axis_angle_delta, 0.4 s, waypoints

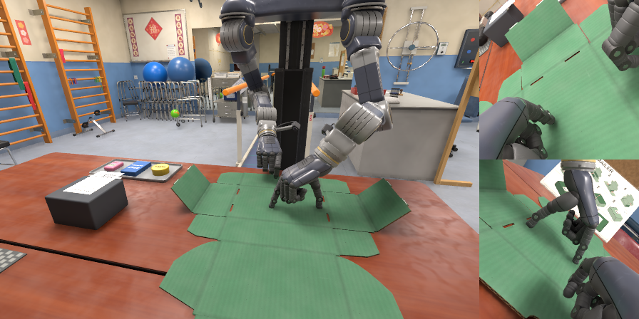R 358 -28 722, 30 7 -95, 93 21 31, 30, tips 16 16 107, 16 78 108, 6 44 74, -10 40 66, -21 39 59. L 503 40 728, 2 2 -100, -19 98 1, 71, tips 15 10 122, 15 -107 123, 6 -44 74, -10 -40 66, -22 -39 60. Base. Camera 1011 24 1052, -90 -22 -38, -24 97 -2

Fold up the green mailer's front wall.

right position: 0.4 0.0 0.2; rotation: 0.25 -0.97 0.00 5.9; gripper: 3.0; thumb: 0.0 -0.1 0.0; index: 0.0 0.0 0.0; middle: 0.0 0.0 0.0; ring: 0.0 0.0 0.0; little: 0.0 0.0 0.0
left position: -0.6 0.4 -1.7; rotation: 0.79 0.60 -0.10 2.6; gripper: 5.6; thumb: 0.4 -0.3 0.0; index: 0.4 2.1 0.6; middle: 0.0 0.0 -0.1; ring: 0.0 0.0 0.0; little: 0.0 0.0 0.0
base: 0.0 0.0 0.0
